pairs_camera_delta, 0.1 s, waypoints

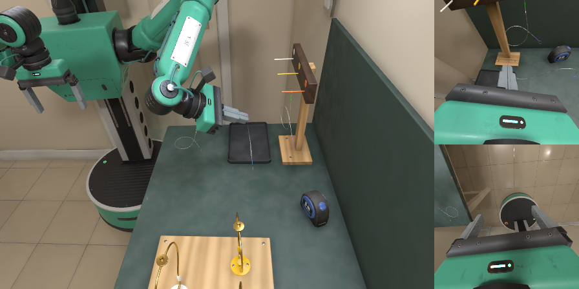R -425 -105 730, 8 75 66, -100 8 2, 110. L 64 -67 681, 88 19 44, 5 88 -47, 0. Camera 575, -8 -75 -66

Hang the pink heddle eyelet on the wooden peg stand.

R: position x=+1 y=+0 z=+0 rotation rx=+0.0 ry=+0.0 rz=+0.0 | L: position x=-7 y=+17 z=+10 rotation rx=-6.7 ry=-10.9 rz=+2.5
